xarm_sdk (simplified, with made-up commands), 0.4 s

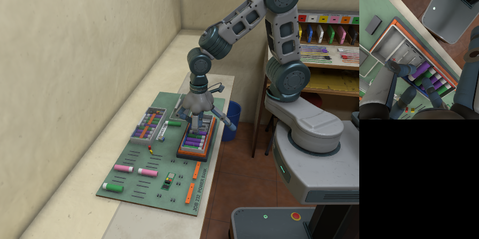R 427 -115 65, 0 0 -100, 23 97 0, 25, tips 0 -22 158, 126 0 136, 0 22 157, -20 0 125. Base. Camera 458 687 686, 4 -81 -59, -100 -2 -3
arm.set_servo_cartesian([427.2, -114.7, 64.9, 180.0, 0.1, 166.7])
arm.set_gripper_position(131)
arm.move_thumb(0.0, -21.9, 157.5)
arm.move_index(126.2, 0.0, 135.6)
arm.move_middle(0.0, 21.7, 157.4)
arm.move_ring(-20.3, 0.0, 124.9)
base.move(0.0, 0.0, 0.0)

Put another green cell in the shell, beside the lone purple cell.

arm.set_servo_cartesian([429.8, -112.6, 69.3, 180.0, 0.2, 166.7])
arm.set_gripper_position(109)
arm.move_thumb(0.0, -19.8, 157.6)
arm.move_index(126.1, 0.0, 135.9)
arm.move_middle(0.0, 19.8, 157.4)
arm.move_ring(-20.3, 0.0, 125.2)
